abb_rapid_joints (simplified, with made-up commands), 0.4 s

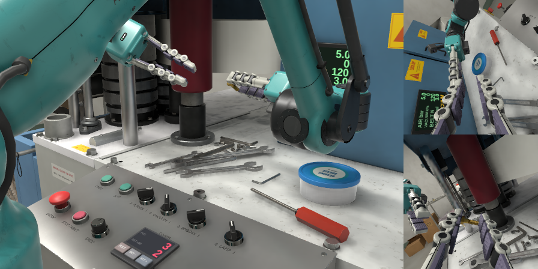R joints 4 55 146 90 81 129, 663 28 199, 23 97 1, 76 -17 -63, 29. L joints 19 29 139 67 89 34, 574 109 227, 30 -87 -40, -63 13 -76, 21. Torso joints 185. Camera -18 -488 354, 70 65 -29, 68 -74 -1
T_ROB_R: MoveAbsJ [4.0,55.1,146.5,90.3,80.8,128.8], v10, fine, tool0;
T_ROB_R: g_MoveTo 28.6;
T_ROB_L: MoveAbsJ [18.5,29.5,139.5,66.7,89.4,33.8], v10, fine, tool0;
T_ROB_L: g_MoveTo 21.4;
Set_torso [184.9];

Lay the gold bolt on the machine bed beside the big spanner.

T_ROB_R: MoveAbsJ [5.7,54.6,157.1,102.8,77.6,134.0], v150, fine, tool0;
T_ROB_R: g_MoveTo 21.0;
T_ROB_L: MoveAbsJ [16.8,38.2,145.5,80.6,87.7,44.9], v150, fine, tool0;
